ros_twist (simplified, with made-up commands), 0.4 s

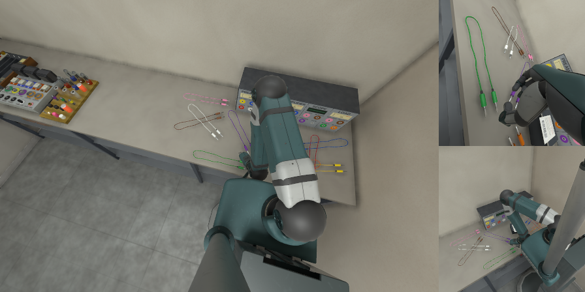R 328 126 956, 11 -15 -98, 78 62 0, 17, tips 17 24 107, 17 70 108, 6 43 74. Base. Camera -2 189 1861, 40 11 -91, 26 -96 0

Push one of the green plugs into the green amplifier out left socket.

twist: {linear: {x: 0.000, y: 0.000, z: -0.079}, angular: {x: 0.00, y: 0.00, z: 0.00}}
gripper: {position: 0.017}
thumb: {thumb_x: 0.000, thumb_y: 0.000, thumb_z: 0.000}
index: {index_x: 0.000, index_y: 0.000, index_z: 0.000}
middle: {middle_x: 0.000, middle_y: 0.000, middle_z: 0.000}
cmd_vel: {linear: {x: 0.000, y: 0.000}, angular: {z: 0.000}}
